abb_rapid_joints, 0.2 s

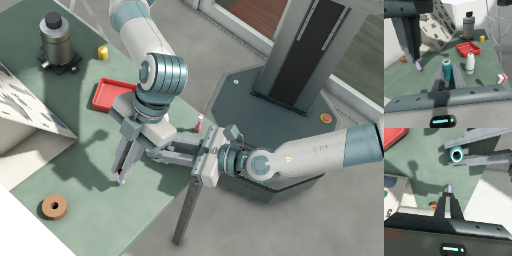R joints 62 36 -52 90 -134 96 -123, 759 -312 70, 38 -13 -92, 34 94 1, 13. L joints 83 0 -122 66 31 22 -124, 653 -280 30, 4 -93 -36, -100 -5 0, 26. Torso joints 648. Camera 1134 -122 933, -53 -9 -84, -37 92 13
T_ROB_R: MoveAbsJ [62.1,36.1,-52.1,89.5,-134.4,96.4,-122.9], vmax, fine, tool0;
T_ROB_R: g_MoveTo 12.9;
T_ROB_L: MoveAbsJ [83.4,0.0,-121.7,66.4,31.4,21.7,-123.8], vmax, fine, tool0;
T_ROB_L: g_MoveTo 26.2;
Set_torso [647.9];

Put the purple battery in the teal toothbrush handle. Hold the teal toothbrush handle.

T_ROB_R: MoveAbsJ [64.1,38.4,-50.8,97.7,-130.0,102.0,-123.1], vmax, fine, tool0;
T_ROB_R: g_MoveTo 0.0;
T_ROB_L: MoveAbsJ [83.4,0.1,-121.7,66.4,31.4,21.6,-123.8], vmax, fine, tool0;
T_ROB_L: g_MoveTo 0.0;
